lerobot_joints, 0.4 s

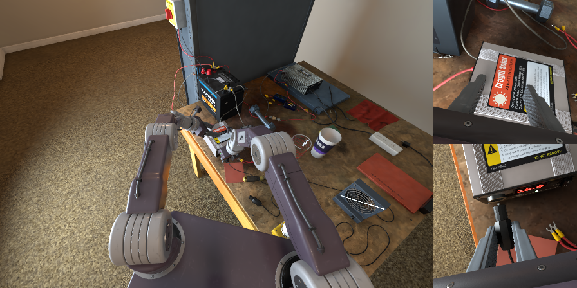R joints -28 74 66 15 25 153, 531 92 813, 21 23 -95, 67 -74 -3, 24. L joints 17 87 43 64 47 71, 667 188 850, 49 -54 -68, -74 -67 0, 60. Torso joints 715. Camera 11 18 1619, 59 14 -80, 23 -97 0
{"right_j1.pos": -27.8, "right_j2.pos": 73.7, "right_j3.pos": 65.7, "right_j4.pos": 14.7, "right_j5.pos": 24.6, "right_j6.pos": 153.1, "right_grip.pos": 22, "left_j1.pos": 16.5, "left_j2.pos": 86.9, "left_j3.pos": 43.1, "left_j4.pos": 64.0, "left_j5.pos": 47.2, "left_j6.pos": 70.6, "left_grip.pos": 55, "t1.pos": 715.0}

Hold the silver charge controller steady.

{"right_j1.pos": -28.2, "right_j2.pos": 75.4, "right_j3.pos": 61.3, "right_j4.pos": 13.1, "right_j5.pos": 27.3, "right_j6.pos": 155.3, "right_grip.pos": 0, "left_j1.pos": 16.1, "left_j2.pos": 88.6, "left_j3.pos": 41.2, "left_j4.pos": 62.4, "left_j5.pos": 46.9, "left_j6.pos": 72.2, "left_grip.pos": 55, "t1.pos": 714.2}
